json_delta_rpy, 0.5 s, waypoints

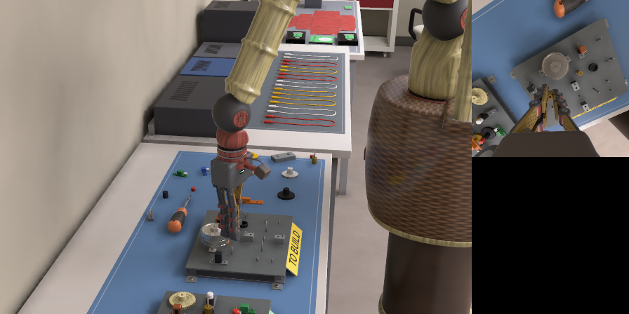R 426 425 88, 0 -1 -100, -25 -97 1, 9. Base. Camera -23 1661 847, 31 -86 -41, -94 -34 0

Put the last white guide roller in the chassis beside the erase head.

{"arm": {"position": {"x": -0.5, "y": 4.2, "z": -15.3}, "rotation": {"roll": 0.3, "pitch": 0.0, "yaw": 0.6}, "grip": 0.00}, "base": {"forward": -0.1, "left": 0.1, "turn_left": 0.0}}
